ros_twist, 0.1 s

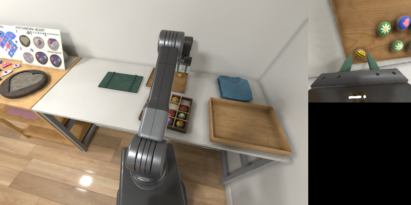R 724 -298 874, 0 0 -100, 41 91 0, 45. Base. Camera -91 -9 1513, 63 -6 -77, -10 -100 0

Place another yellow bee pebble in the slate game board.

twist: {linear: {x: 0.021, y: -0.002, z: -0.091}, angular: {x: 0.00, y: 0.00, z: 0.00}}
gripper: {position: 0.045}
cmd_vel: {linear: {x: 0.000, y: 0.000}, angular: {z: 0.00}}
